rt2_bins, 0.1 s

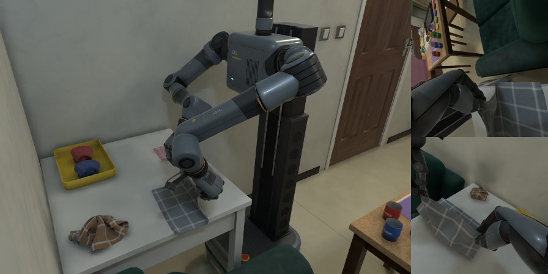R 458 66 882, -4 20 -98, 100 7 -3, 0, tips 14 44 123, 24 50 125, 6 52 126, -13 48 121. L 479 273 886, -13 -63 -77, 65 -63 42, 0, tips 14 -43 123, 24 -50 125, 6 -50 126, -13 -48 121. Base. Camera 861 925 1477, -46 -76 -46, -86 51 0

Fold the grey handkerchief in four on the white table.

0 136 128 124 127 141 128 254 128 128 128 128 128 128 128 128 128 128 128 128 136 127 125 127 132 130 255 128 128 128 128 128 128 128 128 128 128 128 128 128 128 128
